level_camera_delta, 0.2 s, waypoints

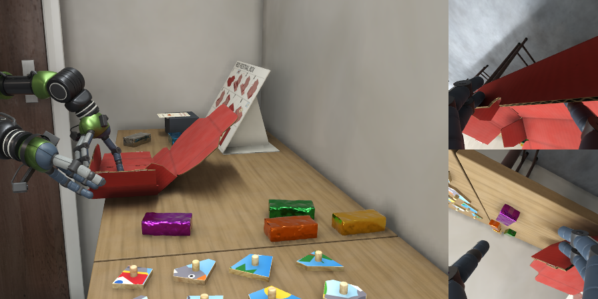R -262 307 865, 82 56 10, -40 44 80, 96, tips 0 -57 145, 12 55 147, -12 57 146. L -317 357 1145, 26 84 -47, 53 29 80, 107, tips 0 63 146, 12 -62 146, -12 -61 147. Base. Camera 394, 0 26 97, 100 0 0

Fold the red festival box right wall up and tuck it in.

R548467574485479572499t500500500i500499500m500498500 L495511498496498505484t500495501i500499501m500505501 B500500500
